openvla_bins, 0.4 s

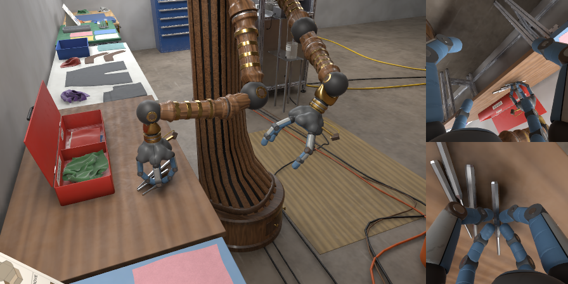R -201 145 1182, 3 86 51, 17 49 -85, 22, tips 0 -22 175, 18 0 173, 1 19 174, -19 -1 174. L 253 30 1131, -54 79 29, 29 50 -82, 160, tips 0 89 179, 90 0 179, 0 -90 179, -90 0 179. Base. Camera 1599, -3 -86 -51

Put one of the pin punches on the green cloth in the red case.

128 123 126 128 128 128 3 128 130 127 125 128 126 128 124 126 131 128 126 128 128 128 128 128 128 208 128 128 128 128 128 128 128 128 128 128 128 128 128 128 128
